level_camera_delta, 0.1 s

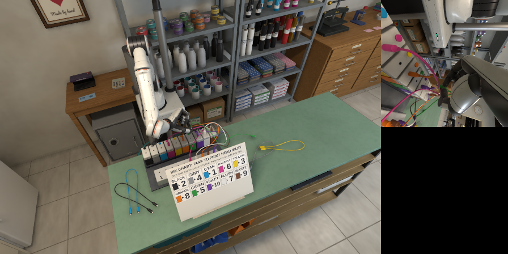R -57 900 852, 78 61 14, -18 1 98, 0, tips 24 52 156, 26 78 158, 9 64 88, -15 61 79, -32 59 72. Base. Camera 1960, -5 73 69, 100 7 0

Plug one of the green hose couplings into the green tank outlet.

R500500500t503514493i503487492m500500500r500500499l501500500
